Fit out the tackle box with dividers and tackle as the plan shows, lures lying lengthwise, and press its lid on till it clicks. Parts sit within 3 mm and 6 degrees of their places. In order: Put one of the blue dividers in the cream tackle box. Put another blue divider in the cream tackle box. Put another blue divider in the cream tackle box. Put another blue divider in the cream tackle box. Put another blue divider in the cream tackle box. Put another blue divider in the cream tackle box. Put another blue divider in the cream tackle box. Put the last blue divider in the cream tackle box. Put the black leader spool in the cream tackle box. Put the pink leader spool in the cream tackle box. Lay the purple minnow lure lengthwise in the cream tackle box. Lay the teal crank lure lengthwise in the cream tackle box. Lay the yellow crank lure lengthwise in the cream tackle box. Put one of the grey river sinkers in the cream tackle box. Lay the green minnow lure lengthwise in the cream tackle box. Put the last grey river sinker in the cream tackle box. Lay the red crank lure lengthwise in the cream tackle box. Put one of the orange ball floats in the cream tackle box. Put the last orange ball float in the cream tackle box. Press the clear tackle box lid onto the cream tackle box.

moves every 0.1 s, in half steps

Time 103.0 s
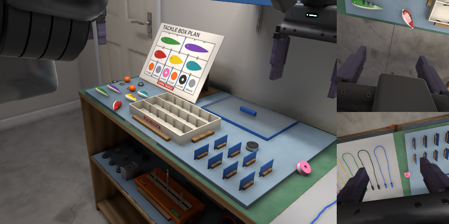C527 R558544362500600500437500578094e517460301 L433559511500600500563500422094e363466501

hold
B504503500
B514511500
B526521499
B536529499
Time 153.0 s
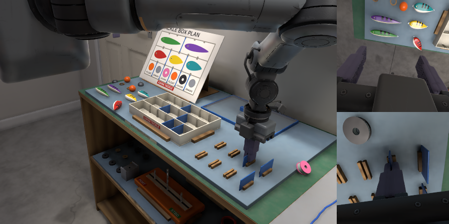C527 R559620414501600500563500423001e551511352 L441559541500600500562500422094e371465532

R500486500
R500468500
R498448502
R491438508
R469450525500500500500e502474508
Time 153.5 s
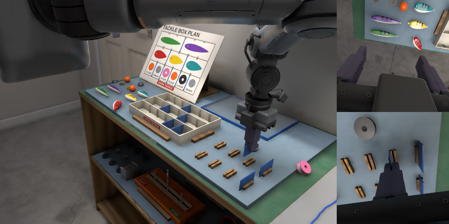C527 R558610415501600500563500423001e551507350 L441559541500600500562500422094e371465532

R446470544502500498500e505484532
R427488561502500498500e508490556
R418498565502500498500
R415500570503500497500
R415504570503500497500
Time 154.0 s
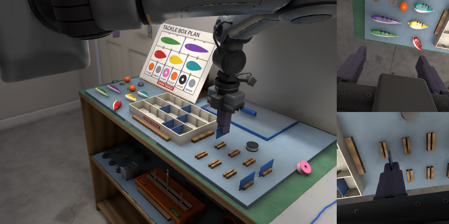C527 R539606431503600503563500422001e553505365 L441559541500600500562500422094e371465533

R415504570503500497500
R417502569503500497500e487504601
R417500569503500497500
R417502569503500497500
R415502570503500497500
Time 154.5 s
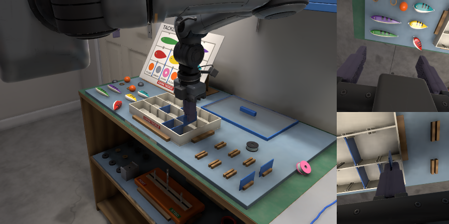C527 R516607450506600505563500422001e549507392 L441559541500600500562500422094e371465533

R417502569503500497500
R420502564503500497500e453502596
R427500559e446480591
R445500547502500498500e452478572
R466500530
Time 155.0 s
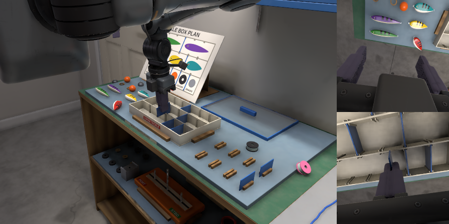C527 R496607466509599507563500422001e537506417 L441559541500600500562500422094e371465532

R481500514
R491502506
R497500503
hold
hold
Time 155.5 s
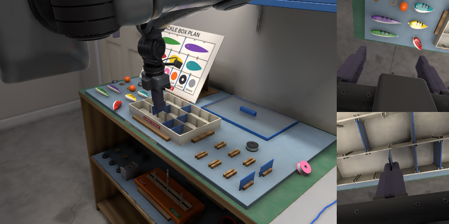C527 R492607469509599508563500422001e535506420 L441559541500600500562500422094e371465532

hold
R500510500502498498500
R498518500
R496516499
R497510497
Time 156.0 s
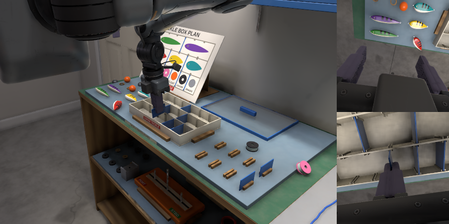C527 R492610469510599508564500423001e534508420 L441559541500600500562500422094e370465532

R498508498497500505500
R500506500494500510500
R500508500492500510500
R500510502492500510500
R500518502493500508500
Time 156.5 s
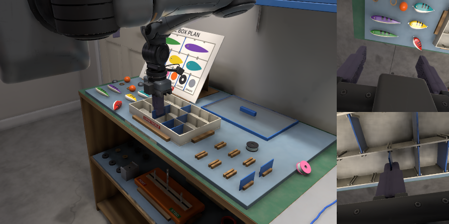C527 R492613470502600502563500423001e535510420 L441559541500600500562500422094e370465532

R502524502497500505500
R500528500498500502500
R500526500
R500520500
R500514500
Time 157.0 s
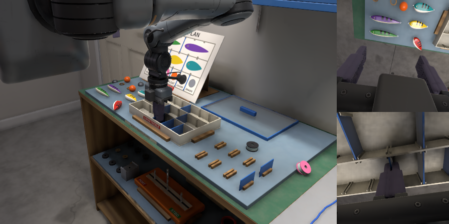C527 R492619470501600501563500423001e534515420 L441559541500600500562500422094e370465532

hold
hold
hold
R500500500
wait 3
R500500500500500500511
hold
R500502500
hold
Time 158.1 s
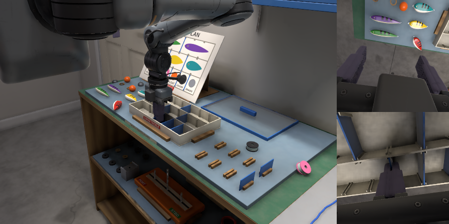C527 R492619470501600501563500423002e534515420 L441559541500600500562500422094e370465532

hold
hold
R500494500
R500480500
R503466497
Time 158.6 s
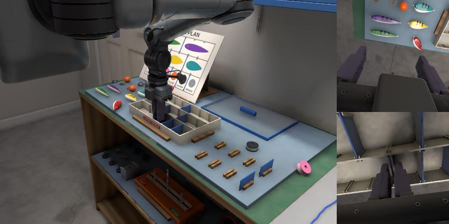C527 R492616469501600501564500423012e535514420 L441559541500600500562500422094e370465532

R508454490
R519454475
R540474450
R556494427500500500510
R562502417
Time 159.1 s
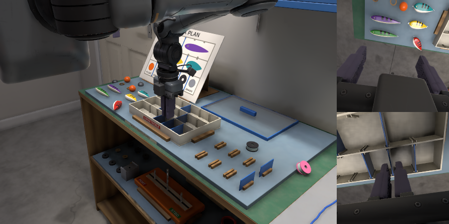C527 R502609457501600501563501423012e543508408 L441559541500600500562500422094e370465532

R561504415498500500500e542490409
R562506417e534488409
R566504416e531490397
R565504414e524492394
R563504415
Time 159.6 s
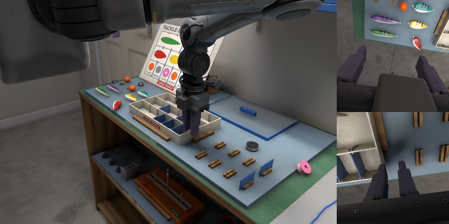C527 R520610433501600501564500423022e552506380 L441559541500600500562500422094e370465532

R564506417
R563504415
R563504415
R564504417500502500500
R564504417e477512392
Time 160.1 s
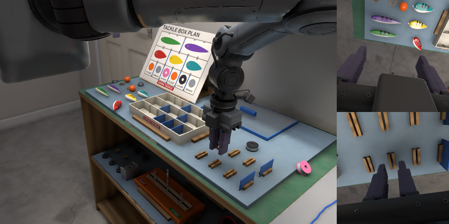C527 R537611410500600501563500422022e551506349 L441559541500600500562500422094e370465532

R562504417e471516402
R559504422498500500500
R551502434
R537502453
R522502471
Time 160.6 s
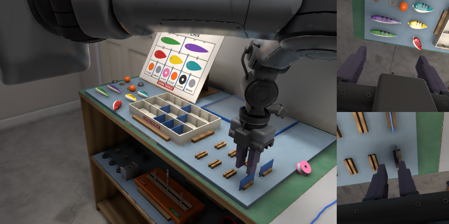C527 R550612392500600500563500422022e543509328 L441559541500600500562500422094e370466532

R511500485
R507500492
hold
hold
hold
R500512500
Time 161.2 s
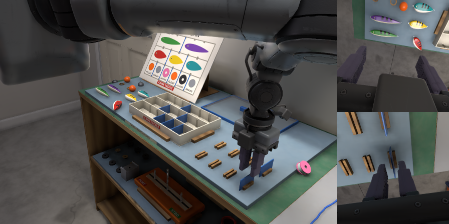C527 R552612390500600500563500422022e542510326 L441559541500600500562500422094e370466532

R500526500
R498532500
R500530500500500500478
R500522500e500514502 Le500500502
R500512500
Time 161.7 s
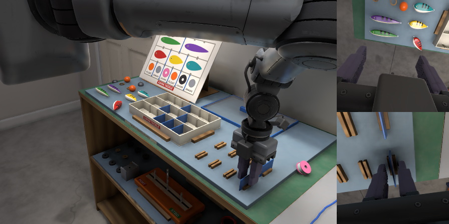C527 R551619390500600500563500422022e543512328 L441559541500600500562500422094e370466532

R500506500
hold
hold
hold
hold
hold
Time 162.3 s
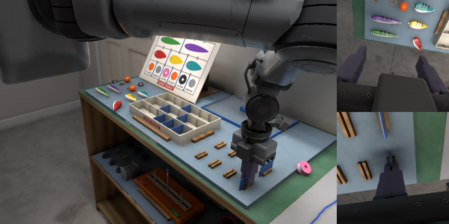C527 R551620390500600500563500422001e543513328 L441559541500600500562500422094e370466532

R500484500
R500466500
R498450502
R492440510
R476450532502500500500
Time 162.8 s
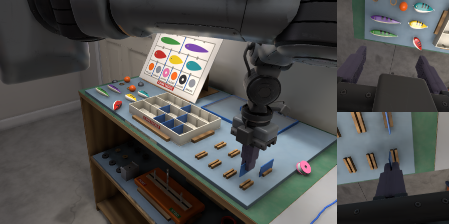C527 R551610391500600500563500422001e542510325 L441559541500600500562500422094e370466532

R457470558502500498500
R443488576e535488576
R437498585502500498500e537488596
R435502588
R433502586503500497500
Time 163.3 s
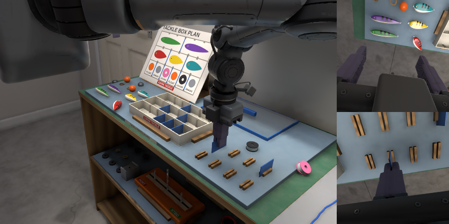C527 R534606414503600502563500422001e550508345 L441559541500600500562500422094e371465533

R431502587
R433502588502500498500
R435502588503500497500e500500625
R435500588
R435500586502500498500
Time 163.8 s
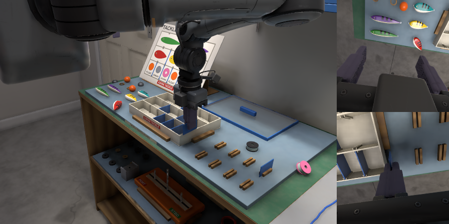C527 R517607436505600504563500422001e552509378 L441559541500600500562500422094e371466532

R433502588503500497500e468486628
R433502588e459480621
R437500585503500497500
R434500584
R433500586503500497500
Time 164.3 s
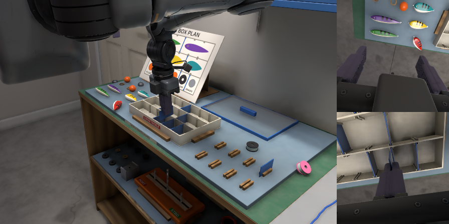C527 R497607462508600506563500422001e541508410 L441559541500600500562500422094e371466532

R436502583
R443502576502500498500e439494577
R457500556e444476561
R473500537e463478537
R486500521502500500500e479492519
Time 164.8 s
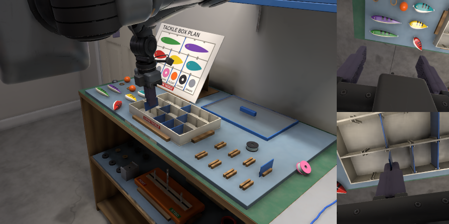C527 R485607479510599507563499422001e527506428 L441559541500600500562500422094e370466532

R494500510e491502508
R497500505
hold
hold
hold
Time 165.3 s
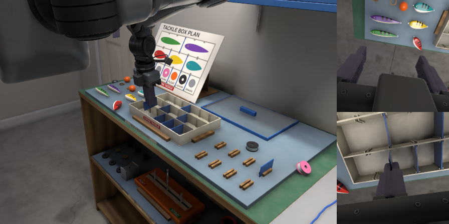C527 R485607479510599508563500422001e526506429 L441559541500600500562500422094e370465533

R500508500502498500500
R500516498
R499516496
R498510498
R498506498497500505500
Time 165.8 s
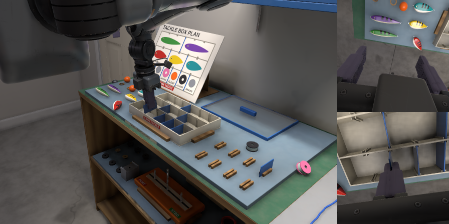C527 R484611479509599508563500423001e526508429 L441559541500600500562500422094e370465533

R498506500492500510500
R500508500490500510500
R500512500492500510500
R500518500493500508500
R500524500497500505500
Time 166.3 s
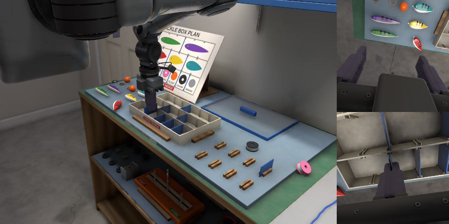C527 R485614479501600501563500423001e526511429 L441559541500600500562500422094e370465533

R500528500
R500528500
R500522500
R500514500
hold
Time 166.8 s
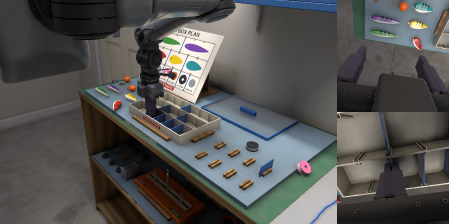C527 R485619479500600501563500423001e526515429 L441559541500600500562500422094e370465533

hold
R500500500
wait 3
R500500500500500500511
R500502500
hold
hold
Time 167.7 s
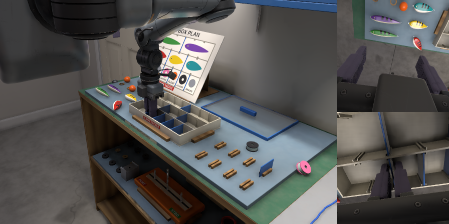C527 R485619479500600501563500423013e526515429 L441559541500600500562500422094e370465533

R500494500
R500482500
R503466497
R510452492
R526454478
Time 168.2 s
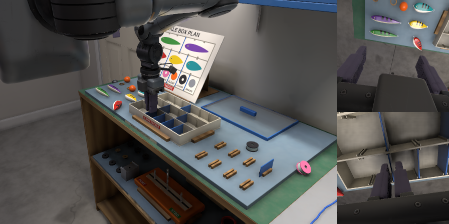C527 R486612478500600501563501423012e528511427 L441559541500600500562500422094e370465533

R550476456
R570496436498500500510
R579502428
R579502430e552486419
R579504430e547482416
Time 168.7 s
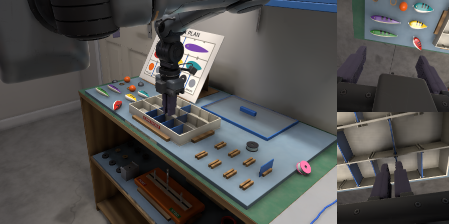C527 R504609462500600501563500423012e542506409 L441559541500600500562500422094e370466533

R579504428
R580504427
R579504430
R579502430
R580502427
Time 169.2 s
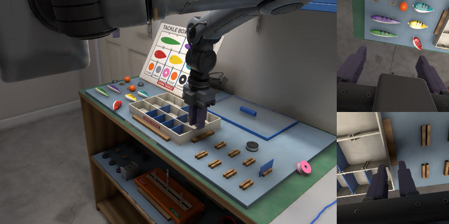C527 R526610442500600501563500423022e551504383 L441559541500600500562500422094e370465533

R579504428e510490414
R579504428
R579502430e501512412
R581502429e497518413
R580504427
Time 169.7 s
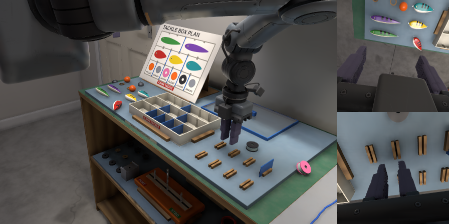C527 R548611422500600500563500423022e552505358 L441559541500600500562500422094e370466533

R579504430
R574504435e488514437
R563502443e489516447
R544502460
R529502475
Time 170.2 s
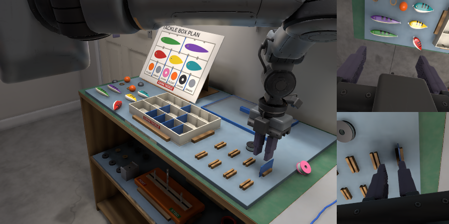C527 R566612405500600500563500423022e549508343 L441559541500600500562500422094e370465533

R516500488
R507500494
hold
R500500500
hold
hold
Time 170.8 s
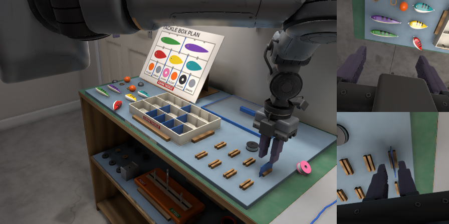C527 R568612404500600500563500423022e549508342 L441559541500600500562500422094e370465533

R500512500
R500526498
R500532498
R500532498500500500478
R500522500
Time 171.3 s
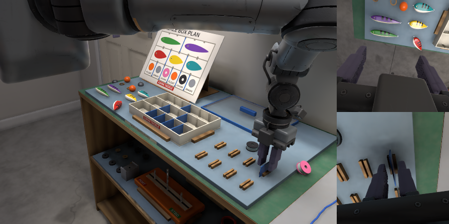C527 R568619403500600500563500423022e549510343 L441559541500600500562500422094e370465533

R500514500
hold
hold
hold
hold
hold
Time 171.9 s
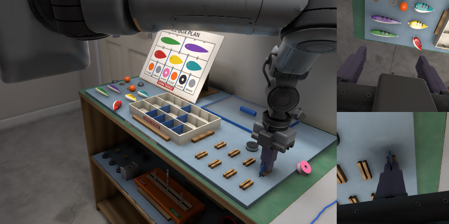C527 R568620404500600500563500423001e549511344 L441559541500600500562500422094e370465533

R500484500
R500466500
R498448502
R490440508
R469450529
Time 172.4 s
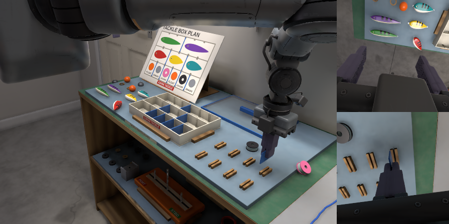C527 R566608405501600501563500422001e549507341 L441559541500600500562500422094e370465533

R447472550500500498500e509482531
R428488567502500498500e513486548
R421498572
R420502573502500498500
R418502575
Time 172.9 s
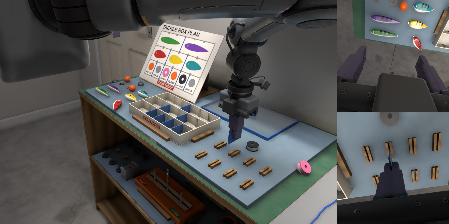C527 R546606424503600502563499423001e552505355 L441559541500600500562500422094e371465533

R418502575502500498500
R418502575503500497500e501500592
R420502575
R420500575502500500500
R418500575502500500500
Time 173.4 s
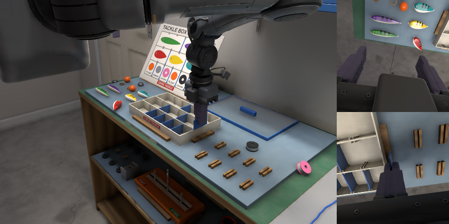C527 R523606445505600504563500423001e552507381 L441559541500600500562500422094e371465533

R420502575503500497500
R420502575e465506604
R420502575502500498500e459502603
R420500575502500498500
R418500577503500497500e441494599
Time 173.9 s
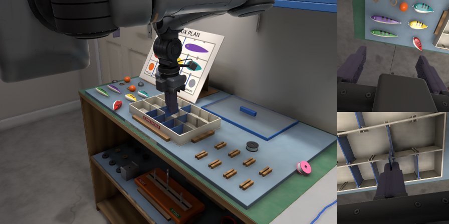C527 R501607466507600505563500422001e542509409 L441559542500600500562500422094e371465533

R420504573e434486594
R421500572503500497500e432492584
R423500572e430502574
R428500567e434506563
R445500549502500500500e448510544
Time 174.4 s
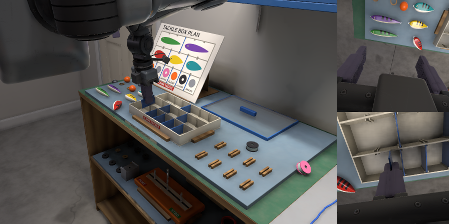C527 R480607485509599507563500422001e523508432 L441559541500600500562500422094e371466533

R466500532 Le500500500
R483502516
R492498510
R497502503
hold
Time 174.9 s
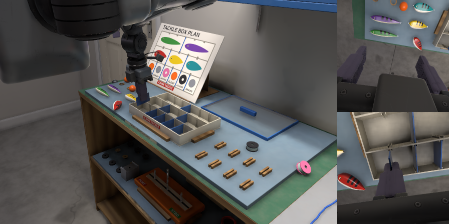C527 R477607489509599508563500422001e518508436 L441559541500600500562500422094e370466533

hold
R500508500502498498500
R500516500
R498516498
R496510499
